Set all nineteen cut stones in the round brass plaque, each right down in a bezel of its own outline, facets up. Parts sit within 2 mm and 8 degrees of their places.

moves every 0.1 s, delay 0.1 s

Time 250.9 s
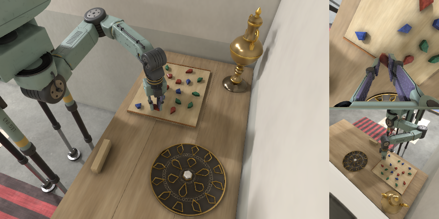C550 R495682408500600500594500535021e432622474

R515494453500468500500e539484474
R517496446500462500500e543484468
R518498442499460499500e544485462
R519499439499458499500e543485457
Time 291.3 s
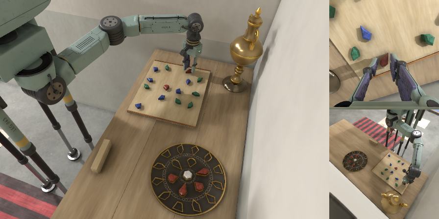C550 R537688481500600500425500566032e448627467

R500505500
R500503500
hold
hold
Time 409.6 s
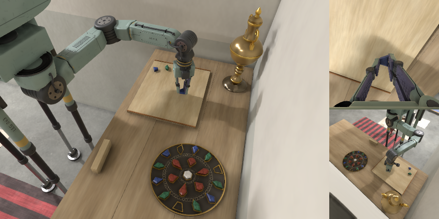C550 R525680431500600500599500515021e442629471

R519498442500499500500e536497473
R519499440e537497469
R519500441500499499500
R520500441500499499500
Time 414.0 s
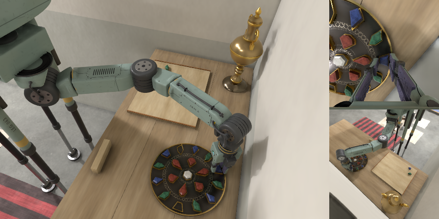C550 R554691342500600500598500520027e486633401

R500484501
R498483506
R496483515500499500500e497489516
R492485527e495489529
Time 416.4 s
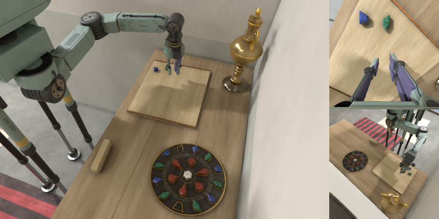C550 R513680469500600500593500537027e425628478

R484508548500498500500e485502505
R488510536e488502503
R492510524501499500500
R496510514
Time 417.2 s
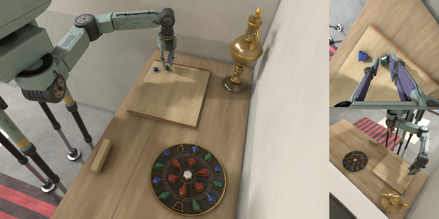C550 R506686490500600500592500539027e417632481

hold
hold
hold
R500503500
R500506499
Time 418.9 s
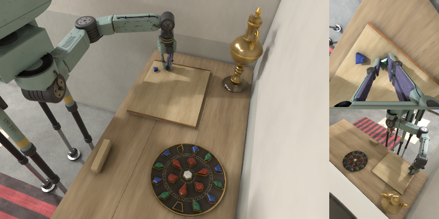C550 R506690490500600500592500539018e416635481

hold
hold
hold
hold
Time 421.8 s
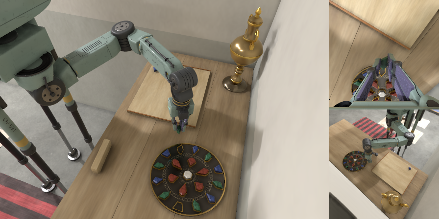C550 R519681378500600500598500521017e465624450

R503511475499501500500e513505483
R502510486
R501508493
R500506497
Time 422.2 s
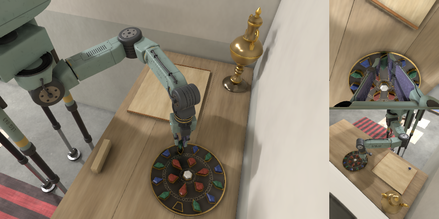C550 R520685366500600500598500519017e472626442

R500504499
hold
hold
hold
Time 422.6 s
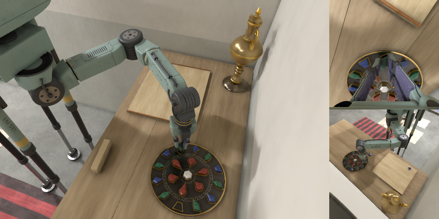C550 R520687365500600500598500519017e472627441

R500501500
R501504500500501500500
R501505500
R500505500
R500505500
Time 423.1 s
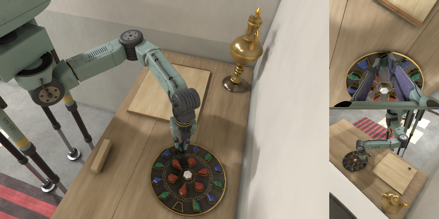C550 R520688365500600500598500518017e472628441

R500505501
R500505500
R500505500
R500505500
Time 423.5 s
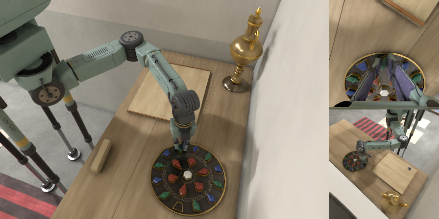C550 R520691365500600500598500518017e472629442

R500504500
hold
hold
R500500500500500500510
R500500500500500500507
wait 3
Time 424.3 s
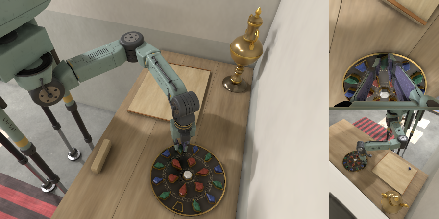C550 R520692365500600500598500519017e472630441

hold
hold
hold
hold
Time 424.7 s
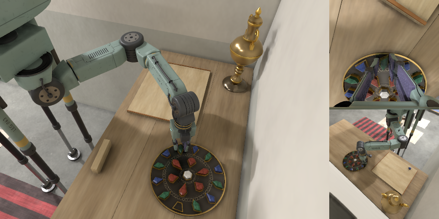C550 R520692365500600500598500518025e472630442

hold
R500497500
R500492500
R500487500
R500484501500500500507
R498483507e495489505
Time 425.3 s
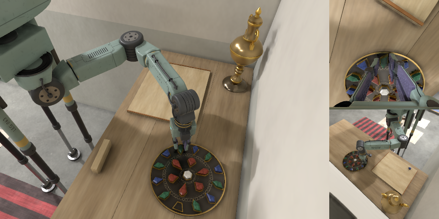C550 R520689365500600500598500518025e472629441

R496484515
R494485526
R492488537
R489492549e470497535
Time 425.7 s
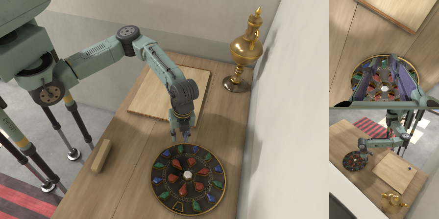C550 R519682371500600500598500519032e468625446

R487496556e464498538
R486498561500499500500e459499538
R485499562
R485500563
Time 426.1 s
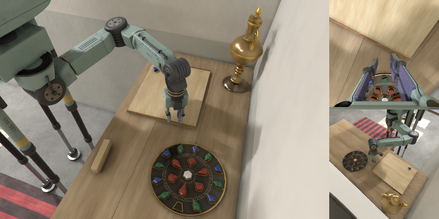C550 R513679394501600499598499519032e453625462

R485500563501499501500e457503527
R486500562e457501523
R485500564e457503520
R485500563e458504517
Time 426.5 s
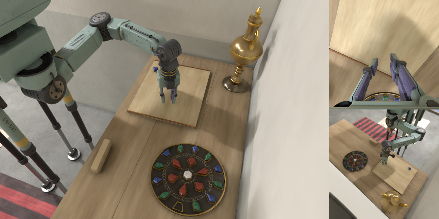C550 R507679421500600500598500520032e434626474

R486500564e460504514
R486500564500499500500e463505511
R486500562e467504508
R485501563501499500500e470503506
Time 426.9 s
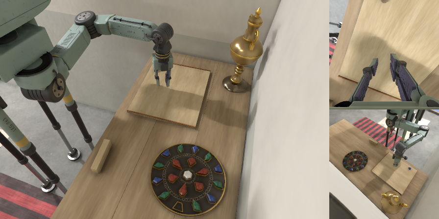C550 R501679448500600499598500520032e417629480

R485503562e475502504
R487506557
R489508548
R492509534
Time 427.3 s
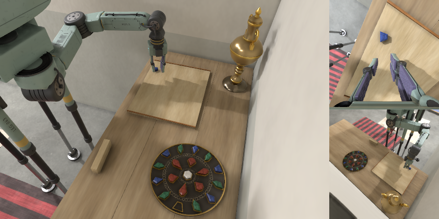C550 R495681474500600500598500521032e405631483

R495510525
R497510514
R498509507
R499507503
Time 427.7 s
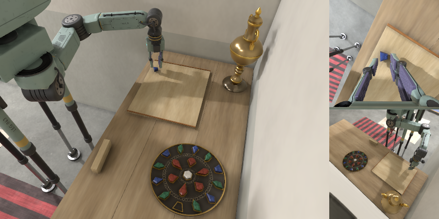C550 R492685485500600500598500521032e402634483

R501504501500499500500e501499500
Re501498500
R500500499
hold
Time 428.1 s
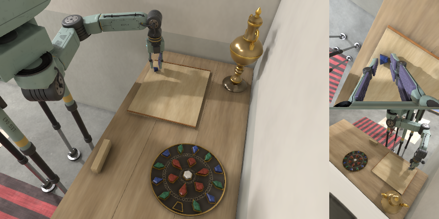C550 R492687486500600500598500522032e402634483

hold
R501503499
R500506498
R500508499
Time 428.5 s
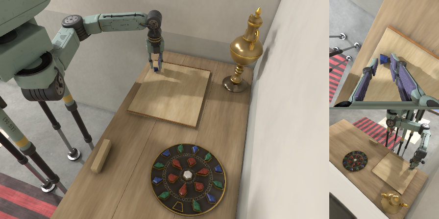C550 R492687486500600500598500522032e402635483

R500507500
R500505500
R500503500
hold
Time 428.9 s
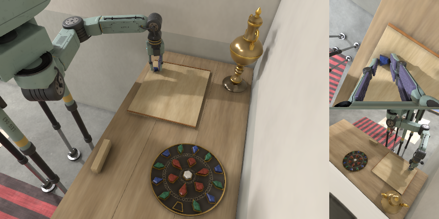C550 R492690485500600500598500522032e402636483

hold
R500500500500500500468
hold
hold
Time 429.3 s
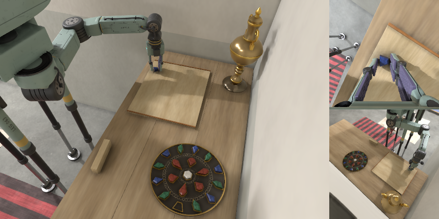C550 R492690485500600500598500522030e402636483

hold
hold
hold
hold
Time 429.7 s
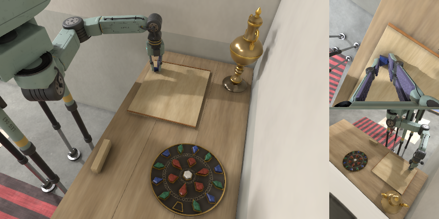C550 R492690485500600500598500522021e402636483

hold
hold
hold
R500497500
R500492500
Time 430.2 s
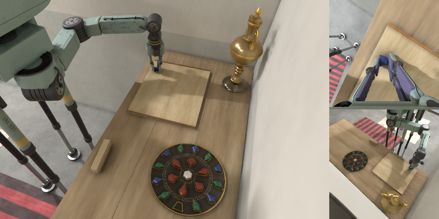C550 R492690485500600500598500522021e402636483

R500487500
R500484499e501488499
R501484494500499500500
R502486486500498500500
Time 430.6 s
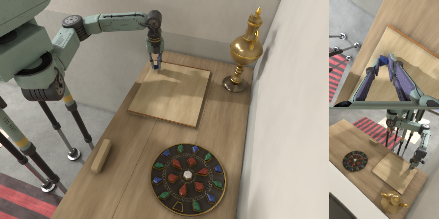C550 R492686485500600500598500522021e402634483

R504489473500496500500
R505491462500494501500
R507494451500492501500e512494499
R508496443499491500500e516493498
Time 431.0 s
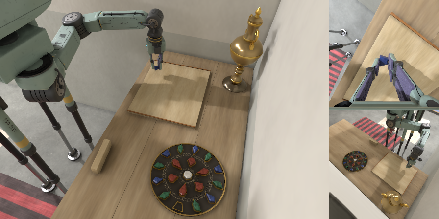C550 R493680475500600501596500528021e404631483

R508499439499490500500e520494497
R509500437499489500500e527496495
R509499436500489500500e532495493
R509500436500490500500e535495491
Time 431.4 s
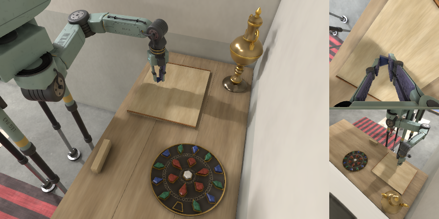C550 R497679449500600500591500542021e413628481

R509500437499490500500e537493488
R509500438499490500500e540494485
R509500436499489500500e542493482
R509500436499489500500e543491478
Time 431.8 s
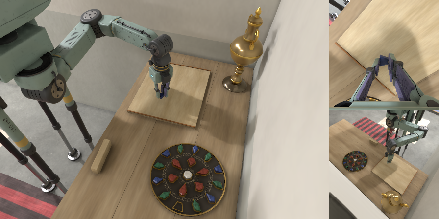C550 R501679422500600501584500555021e429625476

R509500436499489500500
R509500436500490500500
R509500437500490499500e543493467
R509500437499489499500e542493462
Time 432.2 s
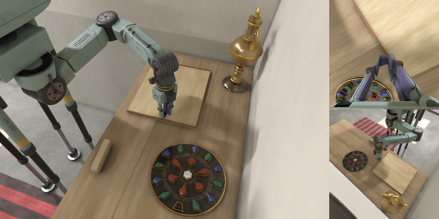C550 R505679395499600501574500567021e449622465

R509500437499489499500e539494460
R510500435499490500500e539495454
R509500437500490500500e535496452
R509499436499489499500e532497449
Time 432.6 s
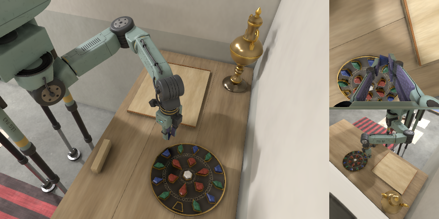C550 R508679368499600501563500578021e466619447

R509500436499489499500e528498447
R509500436499490499500e525499444
R509501436500490499500e521501442
R509503438500490499500e517502441
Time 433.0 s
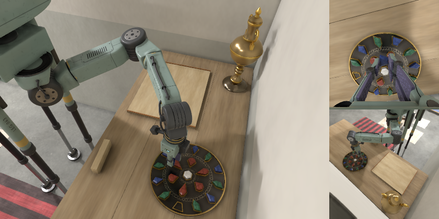C550 R512679340499600500550500587021e479618424

R509505445499491499500e512504447
R508507453499492499500e507506457
R506510465499494499500e505507465
R504511475499496499500
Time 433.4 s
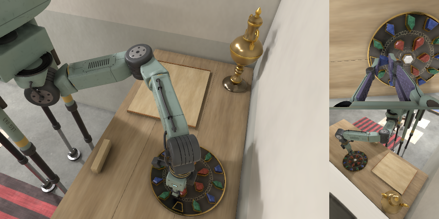C550 R516681316499600501537500593021e485619400

R503510486499497499500
R502509494
R501507498
R500505500
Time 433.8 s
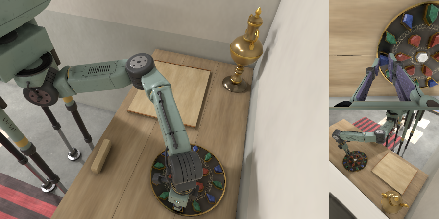C550 R517686308500600500533500594021e485622393

hold
hold
hold
hold
R501502500
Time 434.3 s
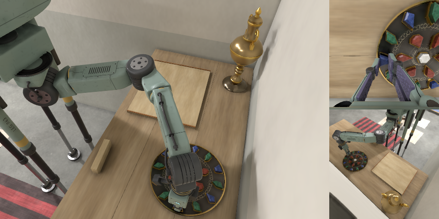C550 R517687308500600500533500594021e486623393

R501504500
R501505500
R500505500
R500505500
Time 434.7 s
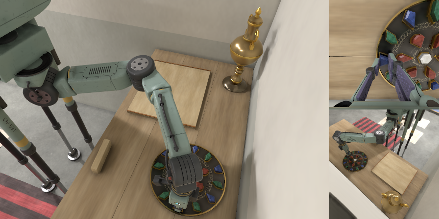C550 R517689308500600500533500594021e486624393

R500505500
R500505500
R500505500
R500504500
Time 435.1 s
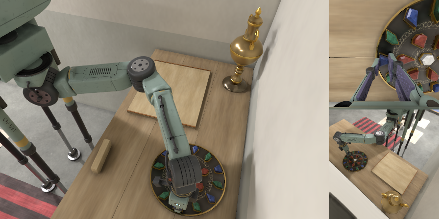C550 R517691308500600500533500594021e486625393

R500503500
hold
hold
R500500500500500500510
R500500500500500500506
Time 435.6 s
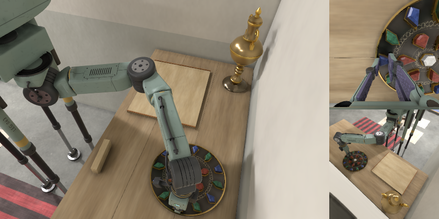C550 R517692308500600500533500594021e486626393

hold
hold
hold
hold
R500496500
